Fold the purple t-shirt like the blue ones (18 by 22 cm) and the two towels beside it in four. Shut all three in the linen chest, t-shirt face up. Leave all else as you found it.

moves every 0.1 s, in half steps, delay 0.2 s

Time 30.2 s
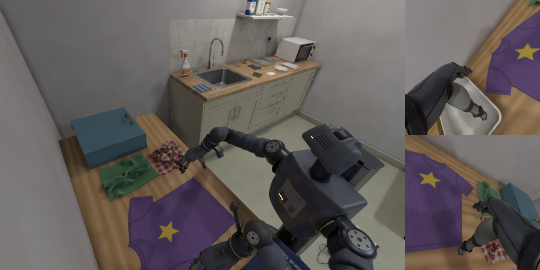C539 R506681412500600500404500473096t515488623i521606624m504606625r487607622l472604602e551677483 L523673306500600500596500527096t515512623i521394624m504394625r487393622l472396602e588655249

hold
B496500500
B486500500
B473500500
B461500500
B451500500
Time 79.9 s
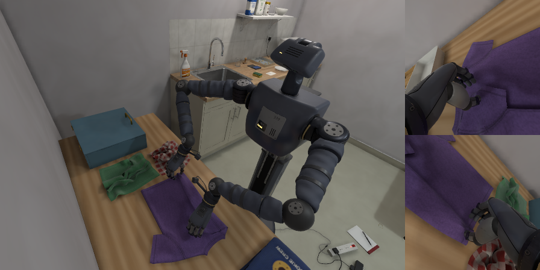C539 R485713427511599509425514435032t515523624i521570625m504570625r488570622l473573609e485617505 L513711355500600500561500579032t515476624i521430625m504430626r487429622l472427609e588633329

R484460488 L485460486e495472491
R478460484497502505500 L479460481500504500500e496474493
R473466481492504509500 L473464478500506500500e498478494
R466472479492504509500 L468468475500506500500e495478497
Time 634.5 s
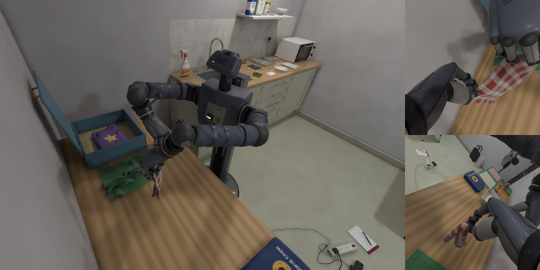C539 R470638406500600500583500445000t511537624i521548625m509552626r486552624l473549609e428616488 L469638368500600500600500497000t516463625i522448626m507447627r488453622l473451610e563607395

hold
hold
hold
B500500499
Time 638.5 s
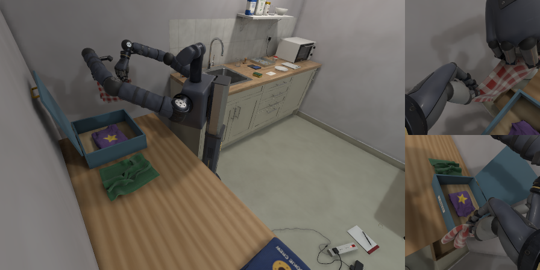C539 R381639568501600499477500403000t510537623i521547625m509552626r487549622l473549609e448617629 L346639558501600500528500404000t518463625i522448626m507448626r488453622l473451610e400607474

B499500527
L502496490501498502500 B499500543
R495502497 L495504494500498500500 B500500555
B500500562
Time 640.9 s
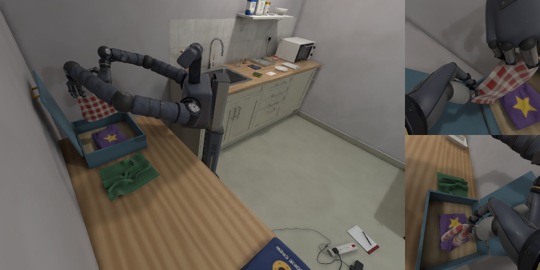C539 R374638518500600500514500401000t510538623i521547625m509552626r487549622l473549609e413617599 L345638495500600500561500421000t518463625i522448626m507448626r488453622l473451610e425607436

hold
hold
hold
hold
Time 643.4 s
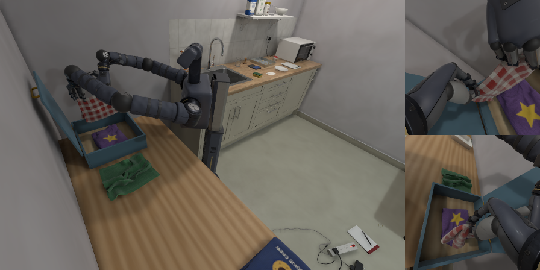C539 R369646524500600500521500402000t510538623i521547625m509552626r487548622l473549609e413622600 L340646502500600500563500422000t518463625i522448626m507447626r488453622l473451610e421611443

R491542513 L491542513
R492542509e502514511 L492542509e495514507
R494542508 L492542507
R497540505501500502500 L495540504501500502500
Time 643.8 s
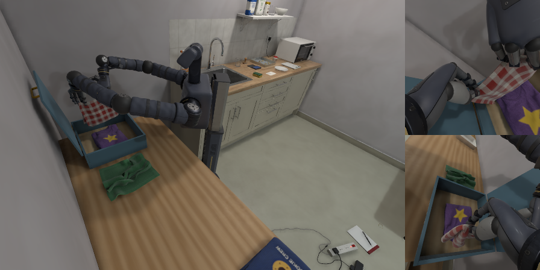C539 R366655528501600500524500403000t510538623i521547625m509552626r487548622l473549609e412627602 L337655505500600500564500423000t518463625i522448626m507447626r488453622l473451610e419616446

R501542502 L500542500
R506542492503500500500 L508540491503500503500
R514538483504500502500 L514538483
R517534477505500503500 L517536477503500503500
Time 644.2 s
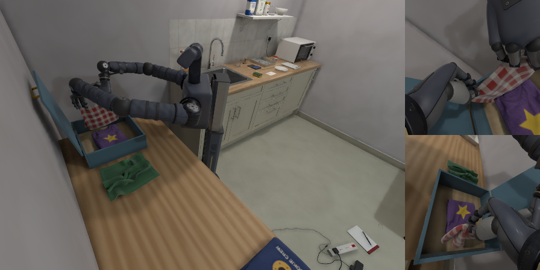C539 R365666529500600501524500403000t510538623i521547625m509552626r487548622l473549609e413632603 L336665506500600501564501423000t518463625i522448626m507447626r488453622l473451610e419621444

R520532477504500502500 L519532476504500505500
R520532477503500500500 L519532476
R519532476503500500500 L519532476503500500500e515506463
R520530475503502500500e499504496 L519530473503500500500
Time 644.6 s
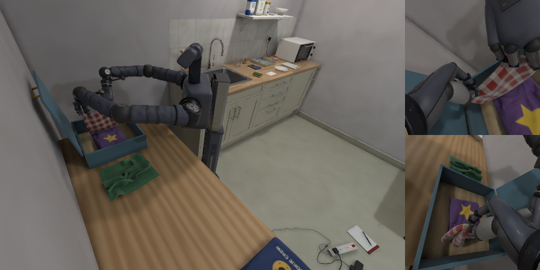C539 R369673524499600504525504403000t510538623i521547625m509552626r487548622l473549609e412635602 L340673501497600503564505423000t518463625i522448626m507447626r488453622l473451610e421624434

R520530475503502500500 L520528472503500503500
R522528473503500500500 L520530472
R522530473 L519530473501500502500
R519530476501500502500 L519532476
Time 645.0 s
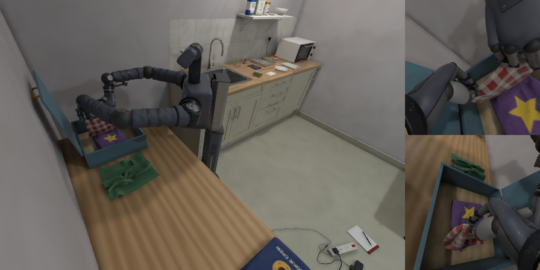C539 R373680519499600506524506403000t510538623i521547625m509552626r487548622l473549609e412637600 L345680496495600505564507423000t518463625i522448626m507447626r488453622l473451610e425626426

R520530477 L519532476
R522530476501500502500 L517530474503500500500
R520532475 L519530473
R520532475 L520532475
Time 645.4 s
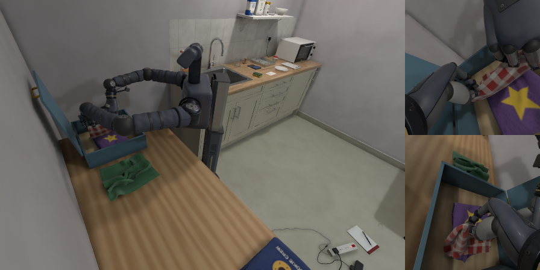C539 R378687513498600507524508403000t510538623i521547625m509552626r487548622l473549609e411640598 L349687490495600506564508423000t518463625i522448626m507447626r488453622l473451610e428630420

R519530476 L519532476
R519532479e498510489 L519532476
R520532477e498506489 L519530476
R520530475500500500500 L519532473
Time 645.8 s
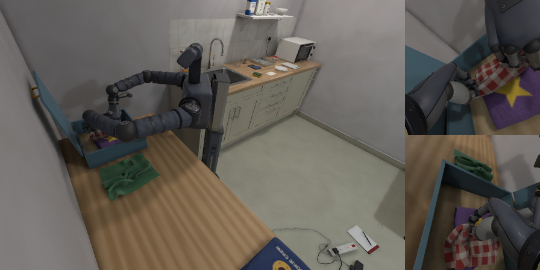C539 R382694507498600508524508403000t510538623i521547625m509552626r487548622l473549609e411643595 L353694485495600507564509423000t518463625i522448626m507447626r488453622l473451610e432633414

R519532476 L519532476
R516530481 L516530478
R514526485 L511526482497500500500e508502491
R509518489497500500500 L508520488
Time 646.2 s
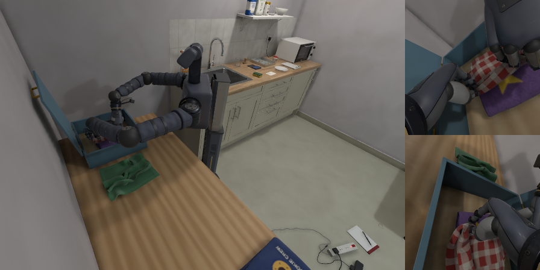C539 R386701502498600508524509403000t510538623i521547625m509552626r487548622l473549609e411646592 L357701480495600507564509424000t518463625i522448626m507447626r488453622l473451610e435636410

R508512493 L506512492499500498500
R505506496
hold
R500500500
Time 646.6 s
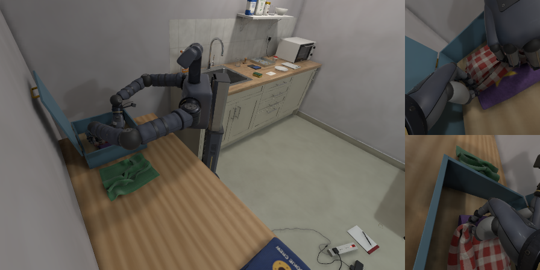C539 R388705500498600507524507403000t510538623i521547625m509552626r487548622l473549609e411648591 L359705477495600506564507423000t518463625i522448626m507447626r488453622l473451610e436636409

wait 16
Rt511542477 Lt504457475
R502502499t510537481i497482490m496489493r501497498l499503500 L500502497t503462480i498521490m498513493r500498500l499498500
R503506497t507517493i499500499m496500497r500507500l499507501 L502506496t500482492i499506496m497501497r499489501l499492501
R506506495t506495500i500514501m497510499r500512500l499518501 L505506493t498504499i500487501m498489499r500485500l498484501
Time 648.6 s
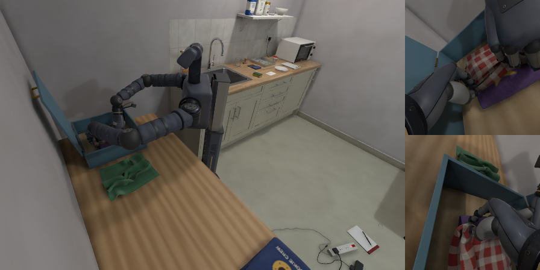C539 R388706499498600507525507403000t510538623i521547625m508553626r487548622l473549609e411648591 L359705477496600506564507423000t518463625i521448626m507447626r488453622l473450609e436636409

R508504491499502498500t506488501i500519501m498513499r500514500l500515500 L508504491t497511500i501485500m498487500r500483500l500485500
R509502489497500500500t506483502i500518499m498513500r501510499l499512500 L509502489499500498500t497514500i500486499m498487499
R509500489497500500500t502488502i500511500m499507501r501509499l501507499 L511500491497500497500i500493499m498493500r500493500l501494499
R508498491497500500500t500496501i500503500 L509498492t500503500i500498499l501496499
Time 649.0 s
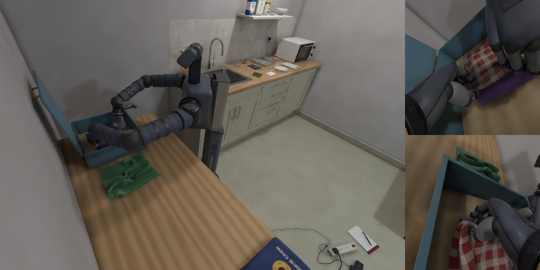C539 R390707498499600506524506403020t515529624i521565625m504566625r487562622l472566610e411649590 L360707475496600505564506423022t515471624i521434626m505435626r487435622l472434610e437637408

R508496491497500500500t499501500r500504500 L508496491497500500500i500501500m500501500
R506492492497500500500m500499500 L506492492496500498500m501501500
R505488493496500498500 L506490495l500499500
R502486499 L503488497497500497500
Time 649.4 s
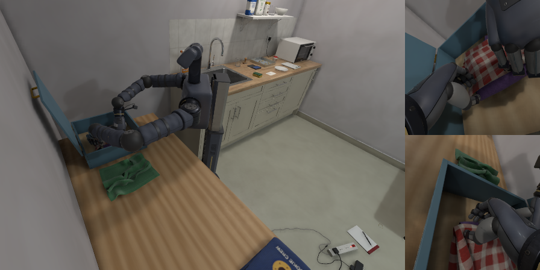C539 R391706496499600504524504403027t515526625i521568625m504568626r488568621l473570609e411650590 L362706473497600503564504423027t515474624i521432625m504432625r487432622l473431609e438636407

R501488502497500500500 L500484500
R500486500497500500500 L498484501499500498500
R500484500497500500500 L501486502499500498500
R500486500497500500500 L500486500499500498500
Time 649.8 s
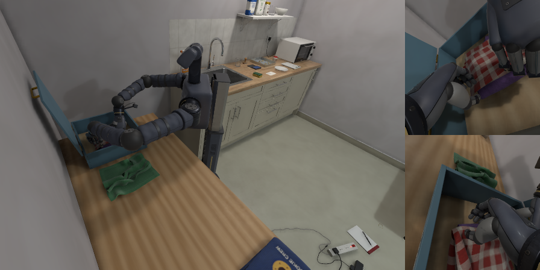C539 R392703495500600502524502403026t515526624i521568625m504567626r487568621l473570609e411649591 L363703472499600501564502423026t515474624i521433625m504433625r487432622l473430609e439634407

R501488502 L498488501499500498500
R501492502 L498492501
R500494500 L500494500
hold
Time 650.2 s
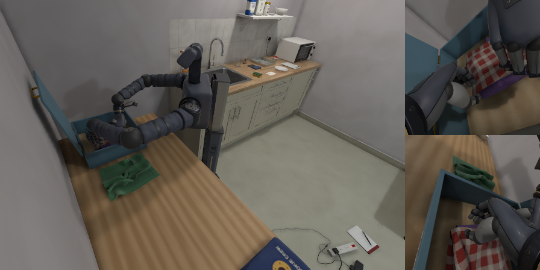C539 R392700495500600500524500403026t515526624i521568625m504567626r487568621l473570609e411649591 L362700472500600501564501423026t515474624i521433625m504433625r487432622l473430609e438633407

hold
hold
R492496507499504498500 L500494503500498500500
R484490512499508498500 L497488505500496500500
R475482517500510500500 L495482510498494501500e497478505
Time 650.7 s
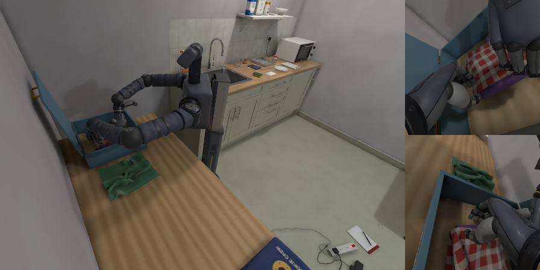C539 R392700495500600500524500403026t515526624i521568625m504567626r487568621l473570609e411648592 L363700472500600501565501424026t515474624i521433625m504433625r487432622l473430609e439632407

R467478520500512500500e499480511 L495478510498492501500
R466478522500514500500 L494476508499492498500
R466478522500514500500 L495476510499492498500
R464478523500514500500 L494476511500490500500
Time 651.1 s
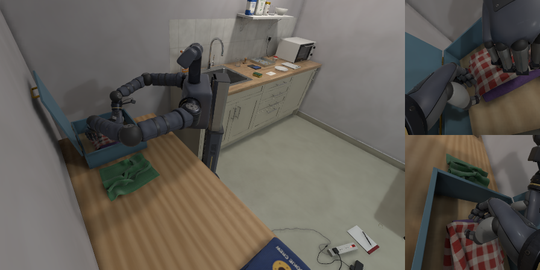C539 R386696499500600500516500401026t515526624i521568625m504567626r487568621l473570609e411645595 L361695474499600500568500427026t515474624i521433625m504433625r487432622l473430609e437628408

R466478524500514500500 L494476511500490500500
R467478523500514500500 L494476511500492500500
R466478522501514502500 L492476509500492500500
R466478522501514502500 L492476509500492500500
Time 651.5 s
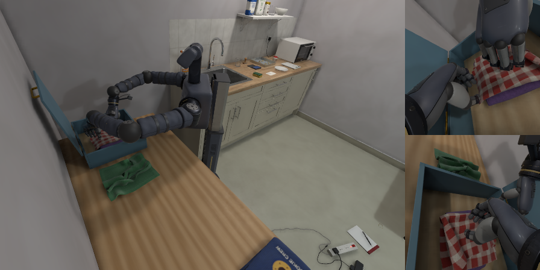C539 R378691504500600500505500400026t515526624i521568625m504567626r487568621l473570609e411643598 L360690476500600500573500432026t515474624i521433625m504433625r487432622l473430609e436624410

R466478522500514500500 L495478510500492500500
R469480519500514500500 L495478510500492500500
R475482517500512500500 L497480508500492500500
R481486514500508500500 L497486505
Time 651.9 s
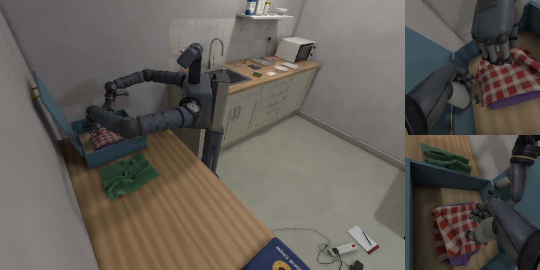C539 R370686509500600500494500400026t515526624i521568625m504567626r487568621l473570609e412640599 L358685478500600500577500437026t515474624i521433625m504433625r487432622l473430609e436621412

R487492509500506500500 L497490503500496500500
R493496504e501488504
Re500492503 Le500492503
hold
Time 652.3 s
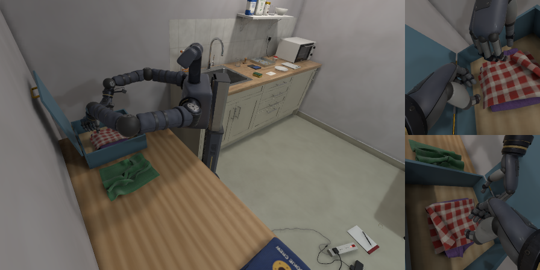C539 R366684511500600500488500401026t515526624i521568625m504567626r487568621l473570609e412639600 L358682479500600500580500440026t515474624i521433625m504433625r487432622l473430609e435620412

L500498503
hold
R500500500
R497504500t500508500i500492500m500494500r500492500l500492500
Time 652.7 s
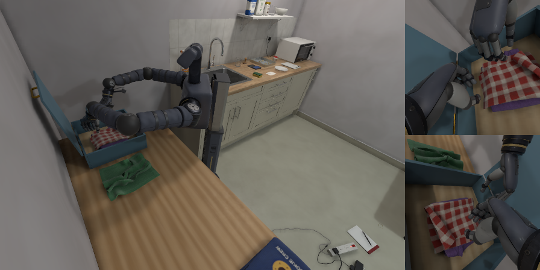C539 R366684511500600500488500401026t515526624i521568625m504567626r487568621l473570609e412638600 L358682480500600500580500440026t515474624i521433625m504433625r487432622l473430609e435619413

R495510497503504497500t500510500i500489500r500490500l500489500
R489518494506506495500t500504500i500495500m500494500r500493500l500495500
R485526492508508493500t500504500i500495500m500494500r500495500l500496500
R484534490509512489500t500503499i500497499m500498499r500498500
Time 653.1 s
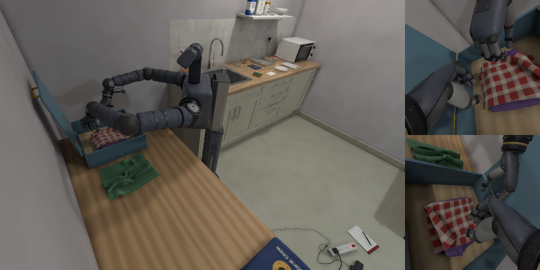C539 R365685511502600502486502401012t515534624i521560626m504562626r487560621l473562609e411638598 L358682480500600500580500440026t515474624i521433625m504433625r487432622l473430609e435619413

R485536492509512489500t501516495i499491497m500496498
R489536494509512489500t500503499i500498499m500498499
R493538498509512489500t501512496i499494498m500495499
R496538498509510492500t500494502i500503501m500500501
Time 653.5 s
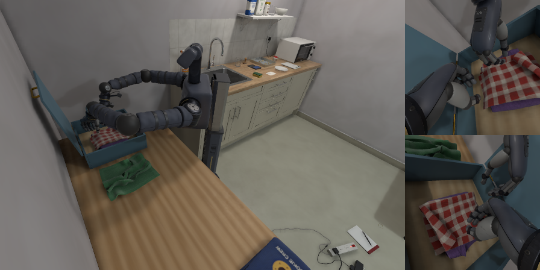C539 R362693509510599508478510403000t516542622i521554624m504558624r487558621l473560609e410641590 L358682480500600500580500440026t515474624i521433625m504433625r487432622l473430609e435619413

R497536500506508495500t500503499i500499500m501500500
R501534504t500493502i500504501m500502501e500508497
R505532506t500496502i500502501
R505524506
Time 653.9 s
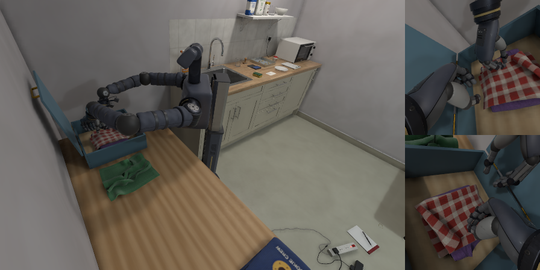C539 R361701509517598512472517405000t515542622i521555624m504556625r487558621l473560609e409643587 L358682480500600500580500440026t515474624i521433625m504433625r487432622l473430609e435619413

R504518505
R503510503
hold
hold
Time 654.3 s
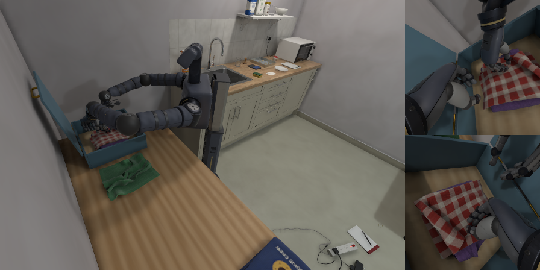C539 R362706510516598512472516405005t515537625i521557625m504557625r487558621l473560609e410645588 L358682480500600500580500440026t515474624i521433625m504433625r487432622l473430609e435619413

hold
R504500502
R508500506
R512500511
R515500514
